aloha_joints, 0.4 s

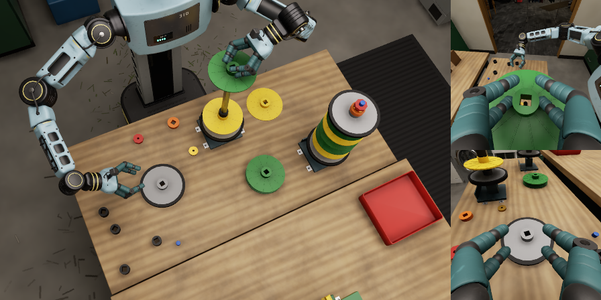R joints 44 70 -56 76 141 -72 -4, 497 -310 136, 16 85 -50, 98 -19 0, 46, tips 19 -31 131, 19 31 131, -19 31 131, -19 -32 131. L joints 71 42 -26 112 114 -85 77, 401 68 477, 6 -86 -50, -100 -7 0, 20, tips 19 20 130, 19 -16 129, -19 -26 131, -19 26 131. Torso joints 622. Base. Camera 982 -342 1589, -29 23 -93, 44 89 8
[1.237, 0.734, -0.445, 1.949, 1.997, -1.480, 1.337, 0.18, 0.019, 0.020, 0.130, 0.019, -0.016, 0.129, -0.019, -0.026, 0.131, -0.019, 0.026, 0.131, 0.771, 1.220, -0.970, 1.329, 2.453, -1.257, -0.078, 0.41, 0.019, -0.031, 0.131, 0.019, 0.031, 0.131, -0.019, 0.031, 0.131, -0.019, -0.032, 0.131, 0.622, 0.000, 0.000, 0.000]

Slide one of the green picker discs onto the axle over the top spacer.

[1.236, 0.734, -0.446, 1.948, 1.996, -1.480, 1.336, 0.18, 0.019, 0.020, 0.130, 0.019, -0.016, 0.129, -0.019, -0.016, 0.129, -0.019, 0.016, 0.129, 0.703, 1.246, -0.979, 1.019, 2.594, -1.267, -0.226, 0.42, 0.019, -0.031, 0.131, 0.019, 0.031, 0.131, -0.019, 0.032, 0.131, -0.019, -0.032, 0.131, 0.623, 0.000, 0.000, 0.000]
